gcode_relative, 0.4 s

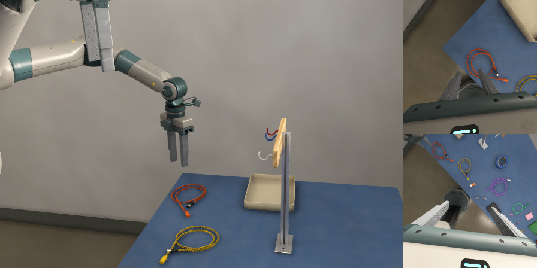R 374 -238 567, 0 0 -100, 0 -100 0, 128. L 675 158 117, 0 0 -100, 27 -96 0, 52. Camera 205 -1125 714, 38 86 -35, 91 -42 -5

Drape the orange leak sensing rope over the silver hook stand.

T2 G91 G1 X1.5 Y0.6 Z-32.6 A-0.2 B0.1 C1.6 S52.3
